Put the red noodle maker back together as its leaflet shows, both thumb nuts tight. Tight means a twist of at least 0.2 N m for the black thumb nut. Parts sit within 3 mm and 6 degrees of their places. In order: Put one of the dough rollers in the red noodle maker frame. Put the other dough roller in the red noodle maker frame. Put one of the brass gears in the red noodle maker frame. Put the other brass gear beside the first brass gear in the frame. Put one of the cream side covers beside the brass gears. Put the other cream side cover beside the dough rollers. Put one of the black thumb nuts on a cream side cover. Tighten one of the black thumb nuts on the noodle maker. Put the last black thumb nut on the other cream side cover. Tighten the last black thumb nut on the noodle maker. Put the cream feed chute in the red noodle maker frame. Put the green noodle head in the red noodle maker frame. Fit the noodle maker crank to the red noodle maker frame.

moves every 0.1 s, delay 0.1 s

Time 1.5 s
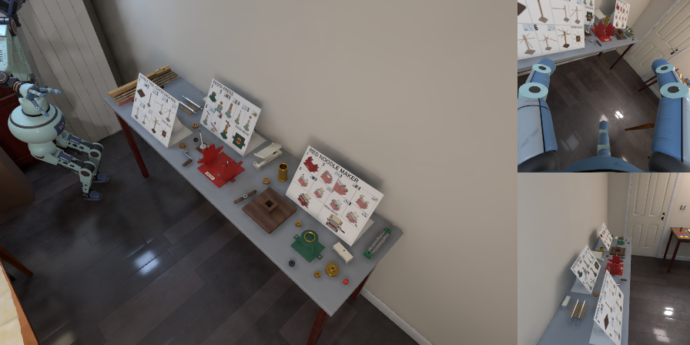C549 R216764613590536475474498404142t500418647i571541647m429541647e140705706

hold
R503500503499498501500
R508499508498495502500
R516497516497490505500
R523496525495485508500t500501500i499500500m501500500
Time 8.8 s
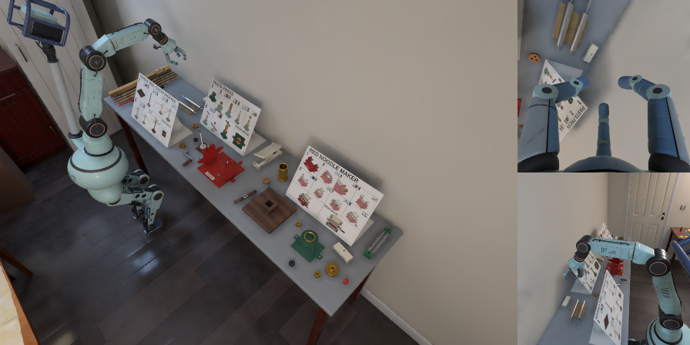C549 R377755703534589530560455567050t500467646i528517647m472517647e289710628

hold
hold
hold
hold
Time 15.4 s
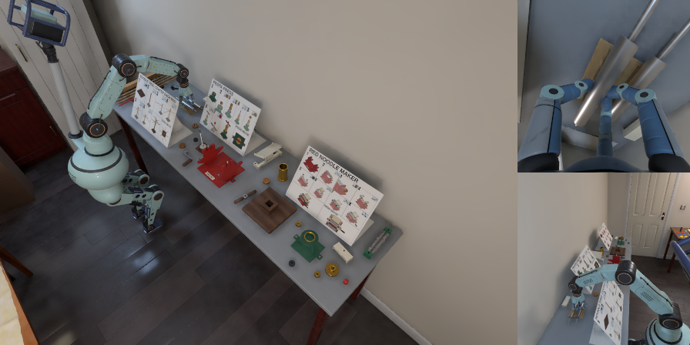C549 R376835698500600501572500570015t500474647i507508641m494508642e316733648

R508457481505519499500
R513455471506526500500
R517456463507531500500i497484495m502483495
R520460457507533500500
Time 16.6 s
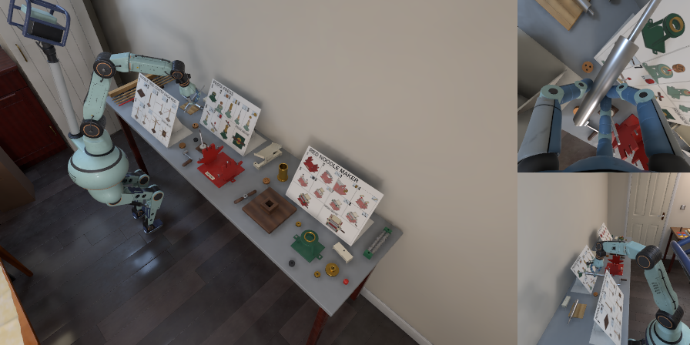C549 R403790643517596523579501439016t500474647i507508642m493508642e307715618

R526483446509532501500
R526486446510531501500
R526488445510531502500
R526491444511531502500
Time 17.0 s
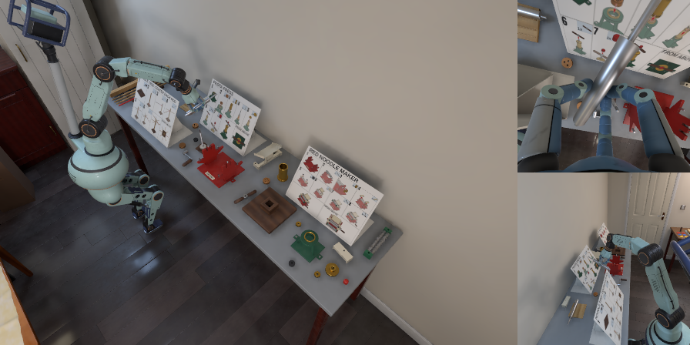C549 R413784622526593527546513412016t500474647i507508642m493508642e310716612

R526494445511530502500
R527498444512530502500
R527502444513530502500
R526508444515529503500
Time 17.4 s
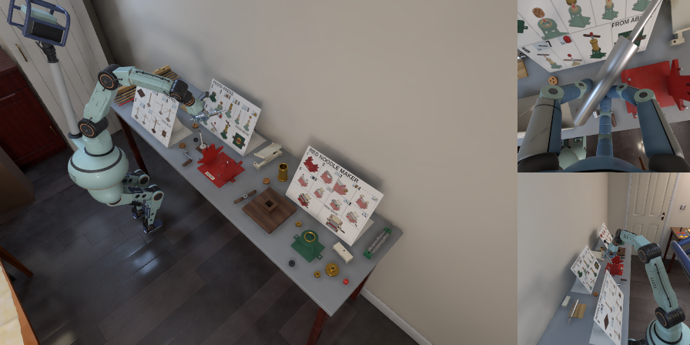C549 R427783594536588530496534406016t500474647i507508642m493508642e321723599

R525513448515527504500
R523522452515525505500
R520528458515523505500
R514532468513519505500
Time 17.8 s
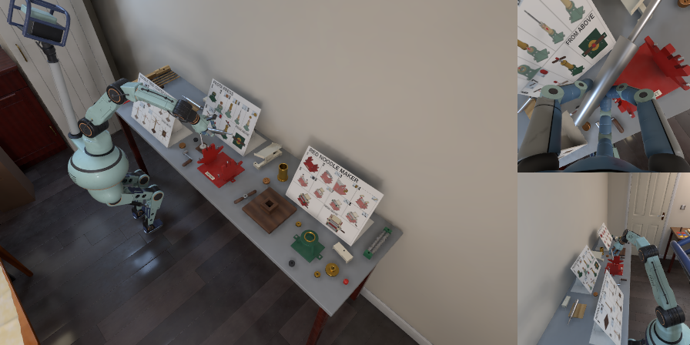C549 R436790575541584535463550422016t500474647i507508642m493508642e329732588

R510532478511514505500
R506528487509510505500
R503523493506506504500
R501515497504504503500
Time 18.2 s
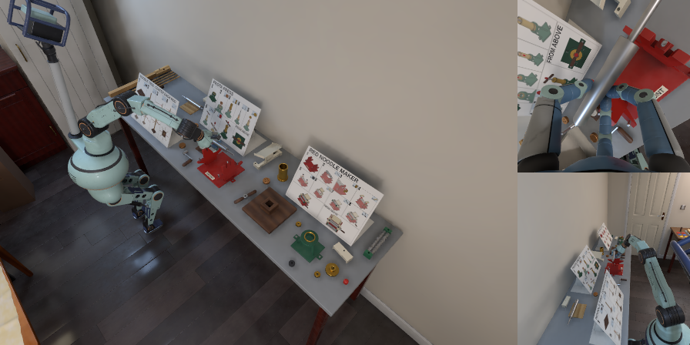C549 R440803566541582540444557440016t500474647i507508642m493508642e336743579

R500508499
hold
hold
hold
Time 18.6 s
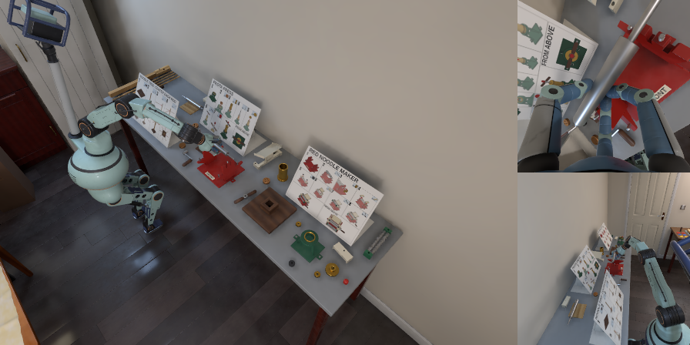C549 R441807565541582541441557443016t500474647i507508642m493508642e337745578

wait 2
R500500499
R500501498
R501502497500501500500
R502503496
R502505496
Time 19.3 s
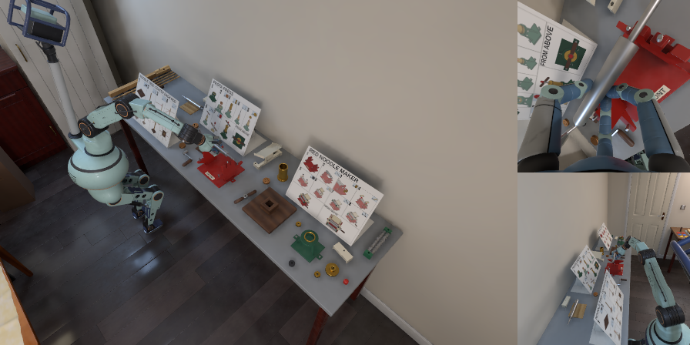C549 R441808564541582540441557443016t500474647i507508642m493508642e338746577

R502506495
R502505495
R501504495500501500500
R501502497
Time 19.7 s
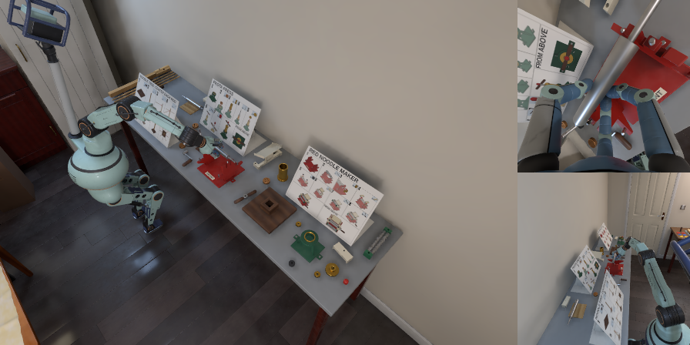C549 R442810563541582540441557443016t500474647i507508642m493508642e339748576

R500501498
R500500499
hold
hold
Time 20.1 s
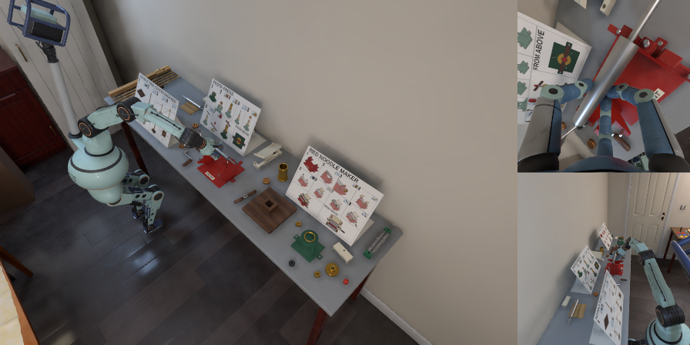C549 R442811562541582540440557444016t500474647i507508642m493508642e339749575

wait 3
R500500500
R500502500
R500504500
R500505500
R499507500
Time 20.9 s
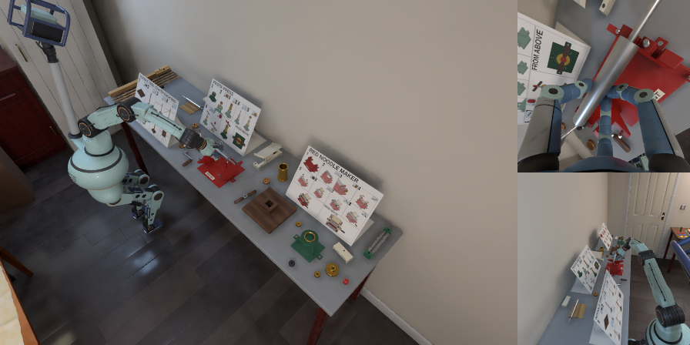C549 R442813562541582540440557444016t500474647i507508642m493508642e339750575

R499508500
R500509500
R500509500
R500509500
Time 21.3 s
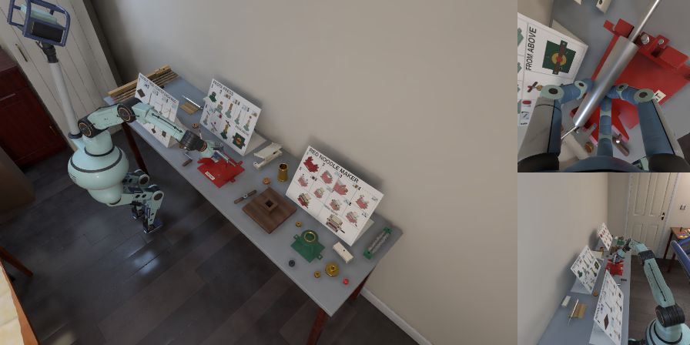C549 R442816562541582540440557444016t500474647i507508642m493508642e340750575

R500507500
R500506500
R499504500
R499502500
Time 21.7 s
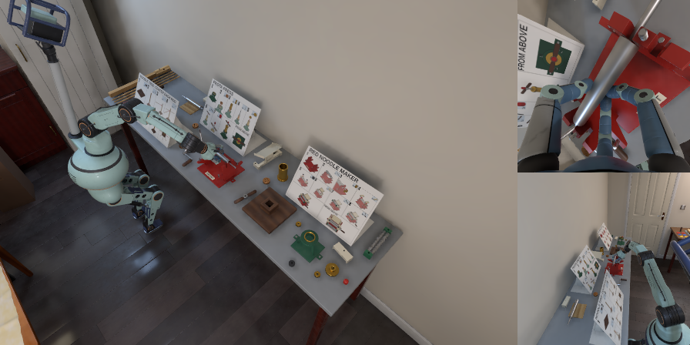C549 R442820562541582540440557444016t500474647i507508642m493508642e340751575

hold
R500500500
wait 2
R500500500t500522489i498490497m502490497
Rt500508497i500496499m500496499
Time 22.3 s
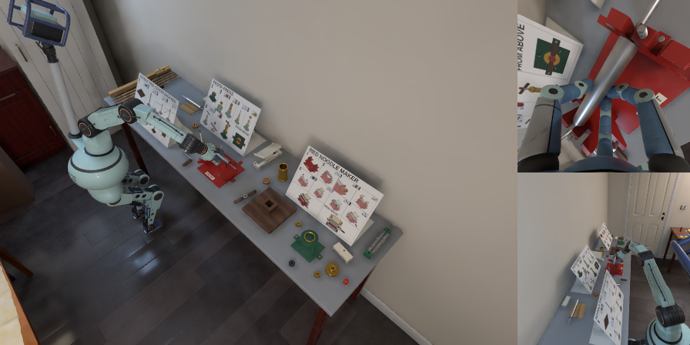C549 R442821562541582540440557444016t500474647i507508642m493508642e340751575

Rt500499500i501500500m499500500
Rt500497500i503501500m497501500
Rt500495500i505502500m495502500
Rt500494500i515506503m484506503
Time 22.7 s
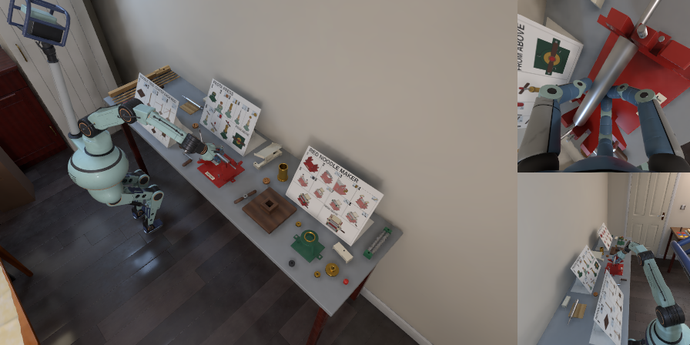C549 R442821562541582540440557444019t500471647i508509642m493509642e340751575

Rt500495500i519506504m480507504
Rt500501500i513504504m486504504
hold
Rt500504500m499500501
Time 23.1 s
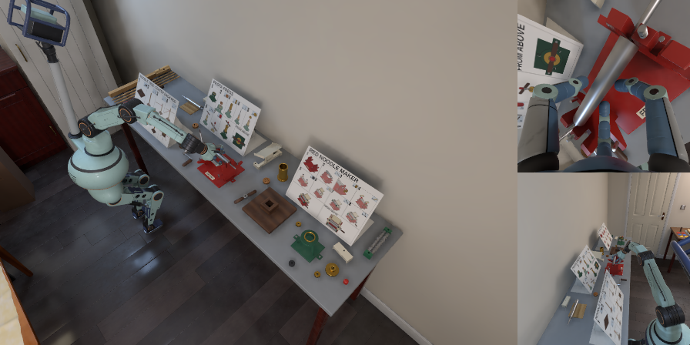C549 R442821562541582540440557444045t500466647i524515646m475515646e340751575

hold
hold
hold
R499497499
R497493497
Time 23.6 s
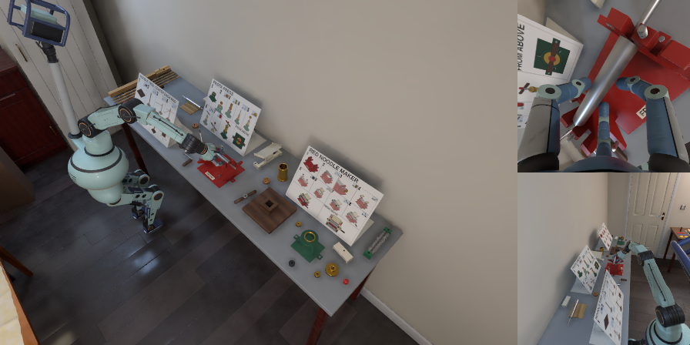C549 R442821562541582540440557444044t500470647i525515647m474515647e340751575

R494488495
R493482494499499499500t500497500i503501500m497501500
R492473496497496498500
R491466502494493497500
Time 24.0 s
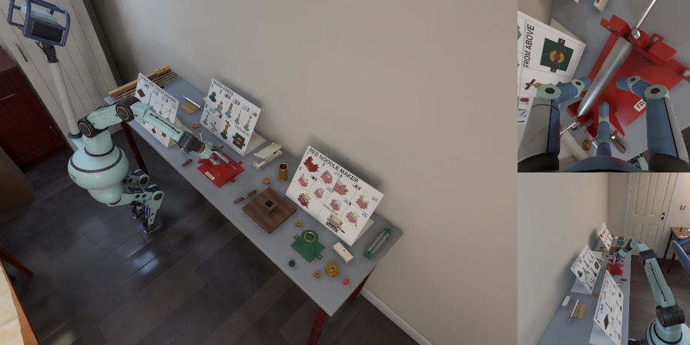C549 R440814560542582539442557442046t500469647i527515647m473516647e338748575

R490461513491488495500
R490459524488484494500
R488463536486479494500
R486469545485476495500
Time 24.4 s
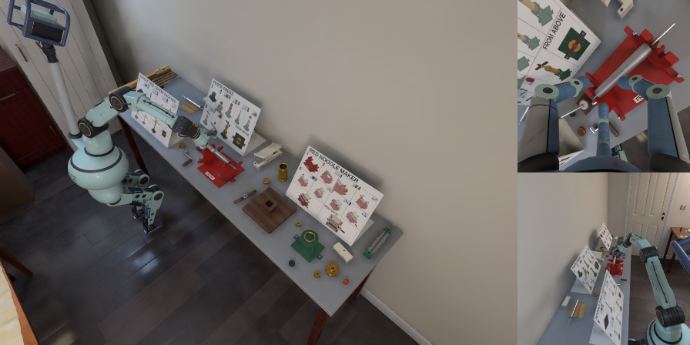C549 R436797567541584535460551424050t500467647i528516647m471516647e333738581

R484478551486474496500
R482484556487472497500
R482491556488472499500
R482496556489472499500
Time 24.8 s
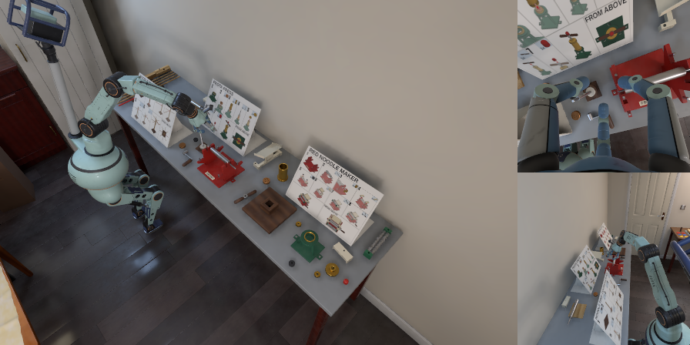C549 R428788590533589532498534406050t500467647i528516647m471516647e325727595

R482500557490471499500
R482503558491470499500
R482506557491471499500
R482508558492470499500
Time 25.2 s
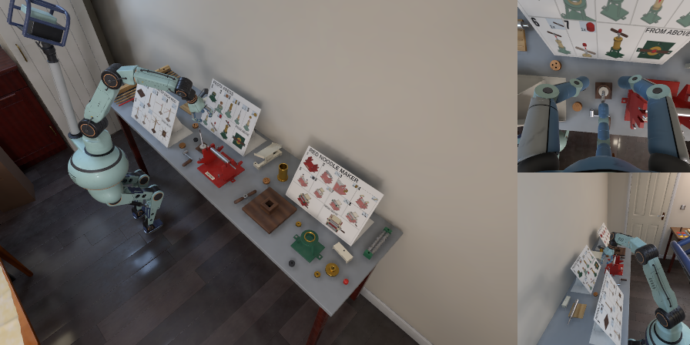C549 R419789615522593529541519410050t500467647i528516647m471516647e320722606

R482509558492469499500
R481512557492469499500
R482513556493469499500
R483512554494470499500
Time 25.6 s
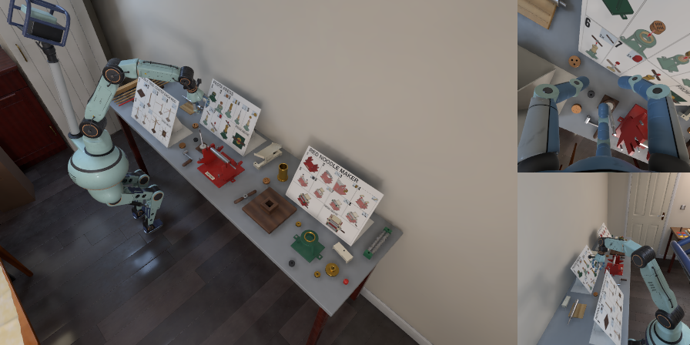C549 R411794640511596524577507437050t500467647i528516647m471516647e318721616

R484513550495472499500
R484514547495473499500
R485515546495473499500
R486515545496474499500
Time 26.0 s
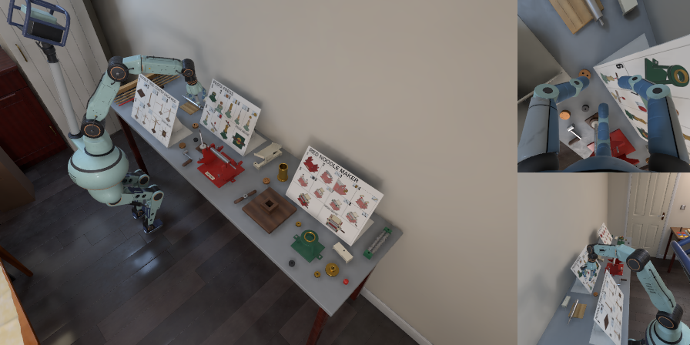C549 R403800662504598519597501476050t500467647i528516647m471516647e318724625

R486517544496475499500
R486518545496474498500
R486520546496472498500
R486521544496472498500
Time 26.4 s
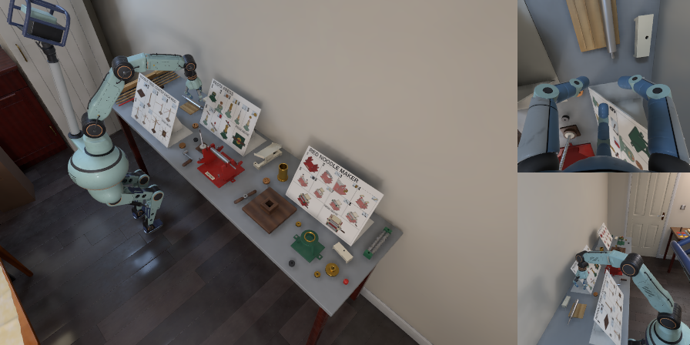C549 R397807682500599513599498516050t500467647i528516647m471516647e320729635

R486524543495472498500
R487526540495472498500
R488526534495474498500
R491522526496479498500
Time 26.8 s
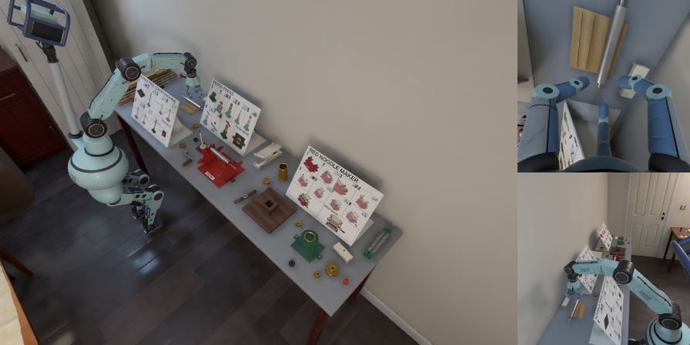C549 R390818700499600504582499557050t500467647i528516647m471516647e322737646

R495515516497486499500
R497509507498492500500
R499505502500496500500
hold
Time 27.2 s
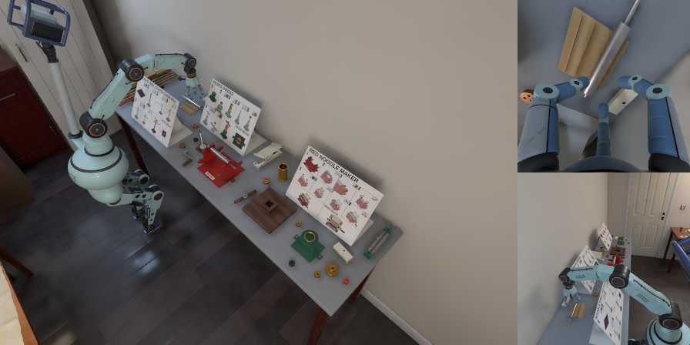C549 R388824706500600500570500572050t500467647i528516647m471516647e323743652

hold
hold
R499502502
R497504504500499500500
R495508505
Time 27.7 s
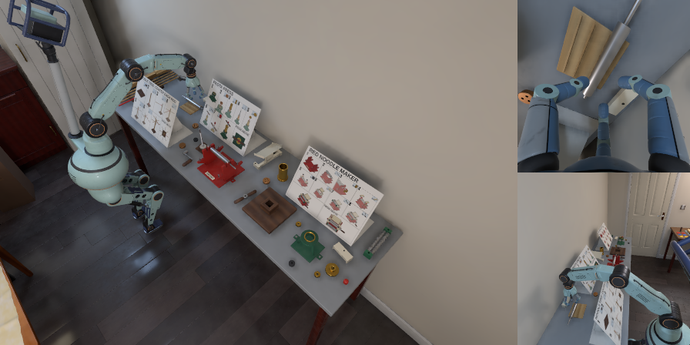C549 R388825707500600500570500572050t500467647i528516647m471516647e323742652

R494513506500498500500
R494517506
R495520504500499500500
R497521502500499500500
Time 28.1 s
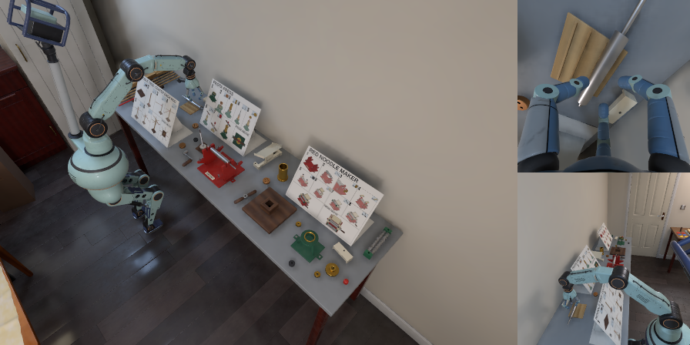C549 R386830709500600500568500573050t500467647i528516647m471516647e322744654

R499519501
R500515501
R500512500
R500508500
